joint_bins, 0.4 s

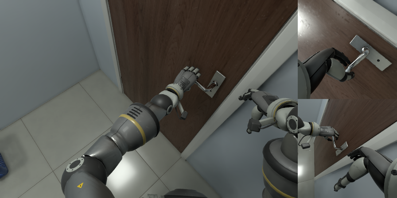R joints 12 -13 -23 131 -22 -109 8, 430 -40 1152, 0 0 -100, 100 0 0, 81, tips 13 -10 103, 18 89 104, 3 90 105, -11 90 102, -24 88 86. L joints 36 34 -61 80 68 7 -26, 622 68 1026, 62 -37 -69, -49 50 -71, 26, tips 13 -21 104, 18 -60 105, 3 -61 105, -10 -60 102, -23 -63 92. Torso joints 420. Camera 196 232 1625, 48 0 -88, 6 -100 3

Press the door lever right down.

128 128 128 128 128 128 128 255 128 128 128 128 128 128 128 128 128 128 128 128 128 128 128 137 125 115 118 125 136 138 47 128 123 128 128 132 128 128 132 128 128 134 128 128 133 128 128
